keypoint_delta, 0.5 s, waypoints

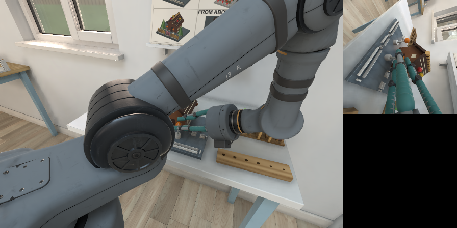R 39 349 442, -68 49 54, -62 -78 -6, 30. Base. Camera 1248, 1 56 83, 100 -1 0

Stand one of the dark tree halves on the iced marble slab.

R532435465537521507530528522 B500500500
